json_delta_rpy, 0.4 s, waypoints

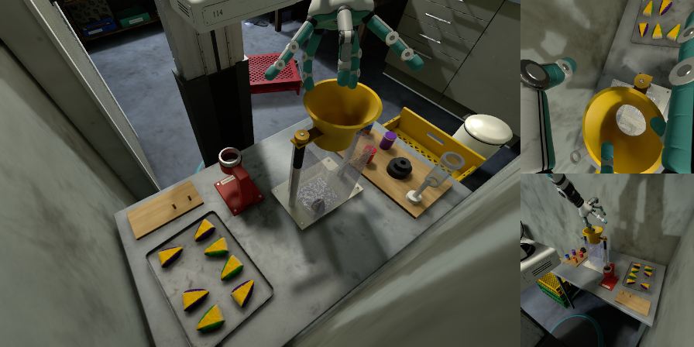R 562 -21 411, 53 -32 -79, -60 51 -61, 119, tips 0 -68 147, 111 -36 131, 40 55 147, -40 55 146, -113 -37 129. Camera 817 -334 673, -50 30 -81, 54 84 -3

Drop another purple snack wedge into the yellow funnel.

{"arm": {"position": {"x": -8.9, "y": -96.1, "z": -8.5}, "rotation": {"roll": 7.1, "pitch": -1.5, "yaw": -18.1}, "thumb": {"thumb_x": 0.0, "thumb_y": -0.3, "thumb_z": 0.0}, "index": {"index_x": 2.6, "index_y": -0.8, "index_z": -2.8}, "middle": {"middle_x": 0.4, "middle_y": 0.3, "middle_z": -0.1}, "ring": {"ring_x": -0.4, "ring_y": 0.3, "ring_z": -0.1}, "little": {"little_x": 0.1, "little_y": -0.1, "little_z": 0.1}}}
